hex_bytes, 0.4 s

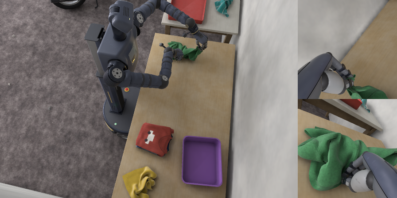R 188 1583 1177, 4 100 3, 75 -5 66, 0, tips 16 41 125, 21 54 126, 3 50 126, -13 47 122, -27 49 110. L 365 1450 1159, 14 98 -11, -77 18 61, 0, tips 15 -39 125, 20 -53 126, 4 -52 125, -13 -47 122, -28 -49 109. Base. Camera 2382, -2 89 45, 100 2 0

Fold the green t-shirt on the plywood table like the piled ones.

7E07F672981E80281CFFD800800800800800800800800800800800800800800800800800800800800800FFF800800800800800800800800800800800800800800800800800800
